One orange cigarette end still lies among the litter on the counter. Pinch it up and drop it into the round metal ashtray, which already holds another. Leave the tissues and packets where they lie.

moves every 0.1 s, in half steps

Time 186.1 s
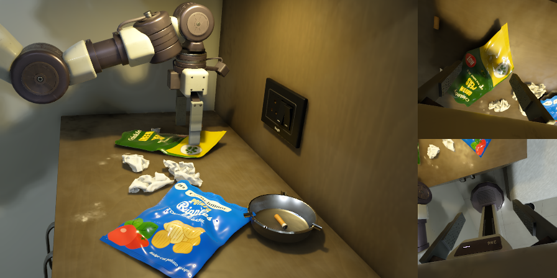C523 R428513354500600500530500405104e445435294 L491583449500600500530500405104e422548428

R498500499 L498498499500500500480
L500492508501500498500
L502482520501502496460
R496498499 L506474540502502494464
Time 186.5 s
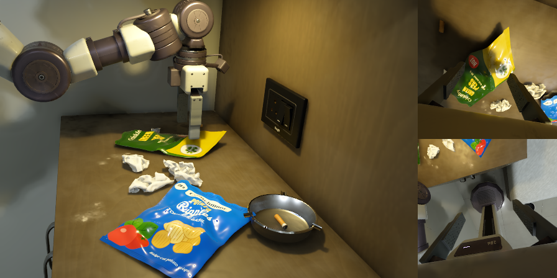C523 R428513354500600500530500405104e445435294 L491581452501600500529500404087e423547429

L511470558503504490460
L514476576504504489460
L517486585502504486460
L520502590503504484460
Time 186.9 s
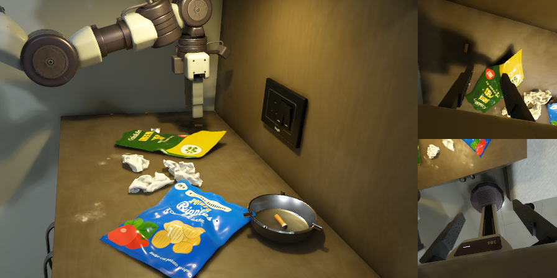C523 R428513354500600500530500405104e445435293 L495578467509600502527499404051e423542435

L518518590505506485466
L515532578505506485500
L514540561505506485500
L510540541505504485500
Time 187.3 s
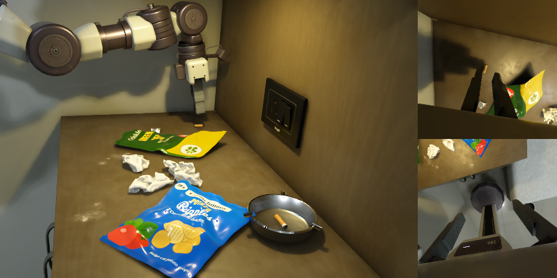C523 R428513354500600500530500405104e445435293 L498584482519598504523500403022e422539442

L505536523504504487500
L501524509
hold
L499500497501500498500
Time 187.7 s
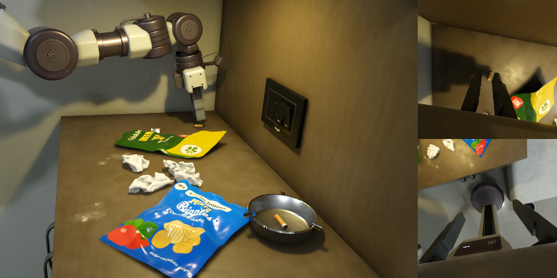C523 R428513354500600500530500405104e445435293 L499589484523597505521500402022e420542443

L499498497
hold
L499500497
L502506492
L506514487
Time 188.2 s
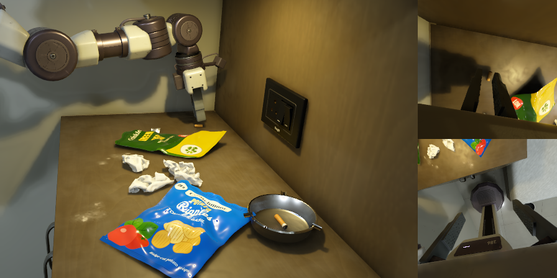C523 R428513354500600500530500405104e445435293 L499589483524597505521500402022e420542443

L504518489
L500520494500500500493
L497518497
L496514499501500498485
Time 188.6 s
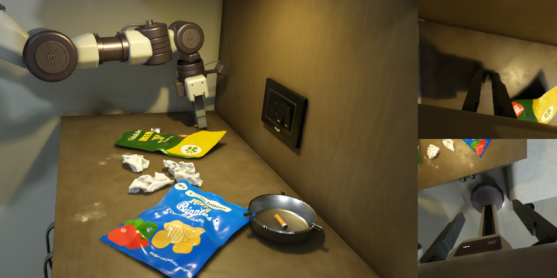C523 R428513354500600500530500405104e445435293 L500594482523597505521500402017e420542442

L496508499
hold
L497502497
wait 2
L497498497
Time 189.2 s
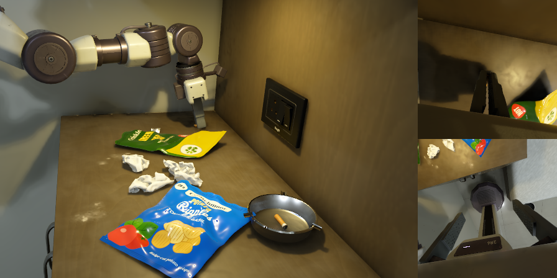C523 R428513354500600500530500405104e445435293 L500594482524597505521500402007e420543442

L497490497
L499478497
L499462497
L500452494
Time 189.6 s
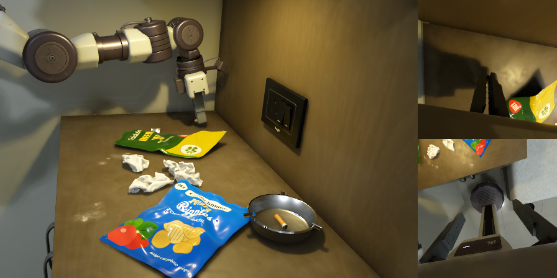C523 R428513354500600500530500405104e445435293 L500590482524597505521500402007e420543442

L499454489
L500460487
L501476490
hold
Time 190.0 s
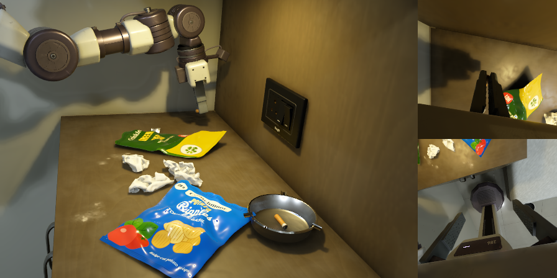C523 R428513354500600500530500405104e445435293 L501584480524597505521500402007e421542441

hold
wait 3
L495496496
L495494496
hold
